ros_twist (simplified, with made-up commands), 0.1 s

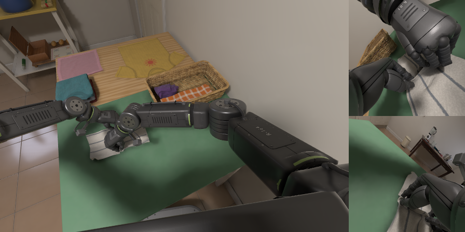R 408 179 814, 0 1 -100, -16 99 1, 0, tips 12 29 105, 17 42 105, 2 41 106, -10 38 102, -24 40 92. L 505 194 814, 0 0 -100, -20 98 0, 0, tips 15 -31 105, 22 -43 106, 3 -42 105, -11 -38 103, -23 -40 92. Base. Head -8 55. Camera 124 -9 1412, 57 -8 -82, -14 -99 0

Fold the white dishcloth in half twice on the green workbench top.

right_twist: {linear: {x: -0.007, y: 0.041, z: 0.065}, angular: {x: 0.00, y: 0.00, z: 0.00}}
right_gripper: {position: 0.000}
right_thumb: {thumb_x: -0.005, thumb_y: -0.014, thumb_z: 0.011}
right_index: {index_x: 0.000, index_y: 0.000, index_z: 0.000}
right_middle: {middle_x: 0.000, middle_y: 0.000, middle_z: 0.000}
right_ring: {ring_x: 0.000, ring_y: 0.000, ring_z: 0.000}
right_little: {little_x: 0.000, little_y: 0.000, little_z: 0.000}
left_twist: {linear: {x: -0.003, y: 0.042, z: 0.069}, angular: {x: 0.00, y: 0.00, z: 0.00}}
left_gripper: {position: 0.000}
left_thumb: {thumb_x: -0.005, thumb_y: 0.015, thumb_z: 0.005}
left_index: {index_x: 0.000, index_y: 0.000, index_z: 0.000}
left_middle: {middle_x: 0.000, middle_y: 0.000, middle_z: 0.000}
left_ring: {ring_x: 0.000, ring_y: 0.000, ring_z: 0.000}
left_little: {little_x: 0.000, little_y: 0.000, little_z: 0.000}
cmd_vel: {linear: {x: 0.000, y: 0.000}, angular: {z: 0.00}}
head: {pan: 0.00, tilt: 0.00}
